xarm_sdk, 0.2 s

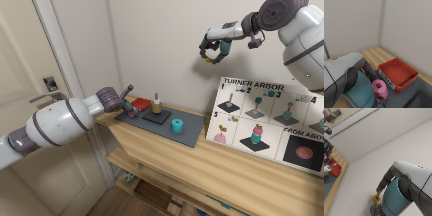R 885 -98 346, 60 9 -79, 38 84 39, 20, tips 22 30 153, 23 85 154, 9 56 78. L 869 290 37, 45 -38 -81, -63 -77 1, 32, tips 22 -21 153, 22 -92 155, 9 -56 79. Base. Head 9 30. Camera 267 14 432, 85 14 -50, 16 -99 0
right.set_servo_cartesian([884.6, -98.3, 345.9, 153.8, 28.1, 142.3])
right.set_gripper_position(144)
right.move_thumb(21.8, 29.9, 153.2)
right.move_index(22.9, 84.9, 154.4)
right.move_middle(8.7, 56.0, 78.4)
left.set_servo_cartesian([869.1, 289.9, 37.1, 179.5, -36.2, -39.1])
left.set_gripper_position(230)
left.move_thumb(21.7, -21.1, 153.1)
left.move_index(22.4, -91.6, 154.7)
left.move_middle(8.5, -55.6, 78.9)
base.move(0.0, 0.0, 0.0)
head.move(9.1, 30.3)

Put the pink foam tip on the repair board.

right.set_servo_cartesian([884.6, -98.2, 346.0, 153.8, 28.1, 142.3])
right.set_gripper_position(36)
right.move_thumb(22.5, 43.0, 149.8)
right.move_index(24.8, 71.5, 151.4)
right.move_middle(8.7, 56.0, 78.3)
left.set_servo_cartesian([869.1, 289.9, 33.1, 179.6, -36.3, -39.0])
left.set_gripper_position(234)
left.move_thumb(21.7, -20.1, 153.1)
left.move_index(22.4, -92.6, 154.7)
left.move_middle(8.6, -55.6, 78.8)
base.move(-0.1, 0.0, 0.0)
